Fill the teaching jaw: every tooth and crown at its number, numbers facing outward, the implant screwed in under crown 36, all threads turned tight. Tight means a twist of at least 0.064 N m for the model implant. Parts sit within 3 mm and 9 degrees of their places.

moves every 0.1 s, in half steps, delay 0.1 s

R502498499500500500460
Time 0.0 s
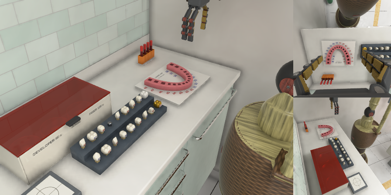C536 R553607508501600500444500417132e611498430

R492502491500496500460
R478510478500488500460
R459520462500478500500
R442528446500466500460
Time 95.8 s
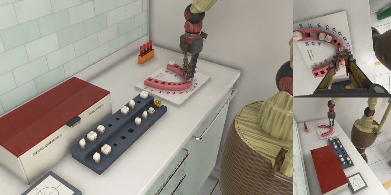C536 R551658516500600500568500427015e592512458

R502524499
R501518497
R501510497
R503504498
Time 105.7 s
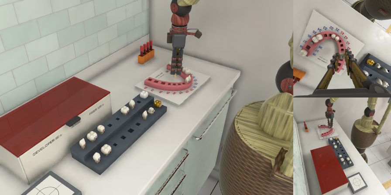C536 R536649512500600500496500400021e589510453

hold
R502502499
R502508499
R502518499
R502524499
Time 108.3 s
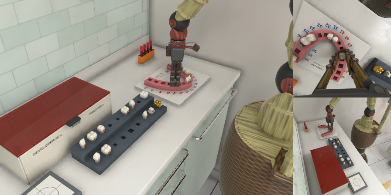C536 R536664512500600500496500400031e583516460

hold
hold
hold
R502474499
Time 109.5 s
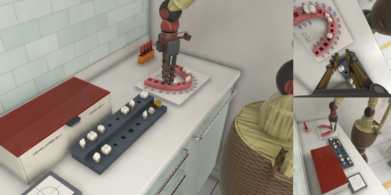C536 R523647489501600501547501412026e587508444

R442498390497436502500
R451500406498450501500
R461504426498464501500
R476516456
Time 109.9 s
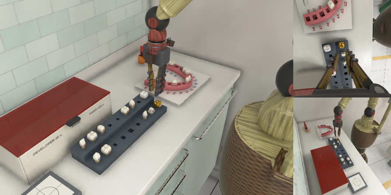C536 R511647468500600501578501438026e584508437

R492522482497494502500
R501518497
hold
hold
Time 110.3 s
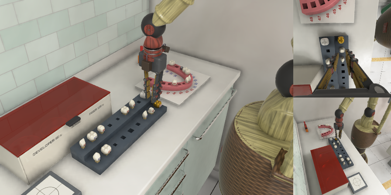C536 R509651465500600500581500442026e580509436

hold
hold
hold
hold
R503514501
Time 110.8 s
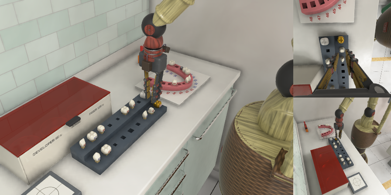C536 R509651464500600500581500442026e580509436

R503534501
R502554499
R500558500
R503550501
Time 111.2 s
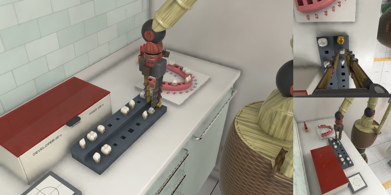C536 R509658464500600500581500442026e576512438

R504534500
R504514500
hold
Re484500505
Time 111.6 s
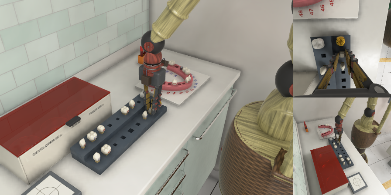C536 R509666464500600500581500442026e571515439

R501498502500500500474
R501498502
hold
hold
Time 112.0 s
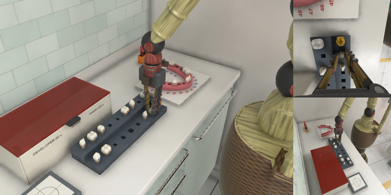C536 R509666464500600500581500442026e570515440

hold
hold
hold
hold
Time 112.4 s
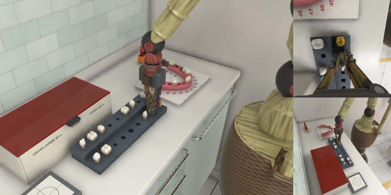C536 R509666464500600500581500442016e571515440

hold
hold
hold
hold
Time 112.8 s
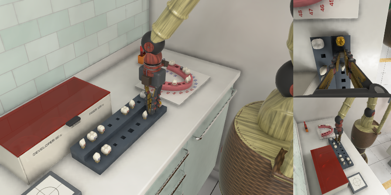C536 R509666464500600500581500442015e571515440

R503478501
R503456501
R504428507500510500500
R510418517500526500500
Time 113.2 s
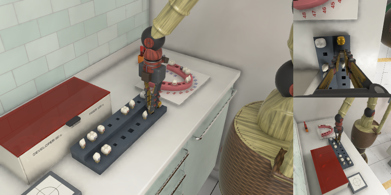C536 R509661464500600500581500442015e573513439

R517418548500548500500
R526434580499568498500
R529456604497580499500
R531480612499584498500
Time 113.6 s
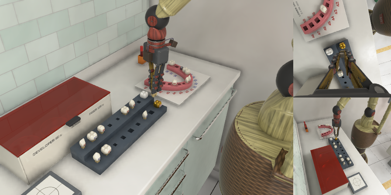C536 R512646475499600500554500416015e582508438

R533494615501584497500
R535498614502584499500
R535498610502576499500
R534500601502566499500
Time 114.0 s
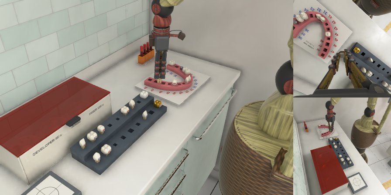C536 R518645498499600499499499400015e583509447

R528504586502548499500
R521512567503532501500
R512520537503516501500
R507522512
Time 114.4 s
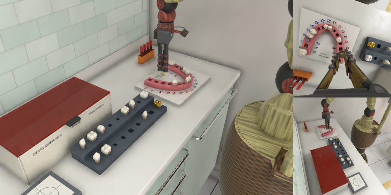C536 R523647514499600499469499405015e583512456

R502516499502502499500
hold
hold
hold
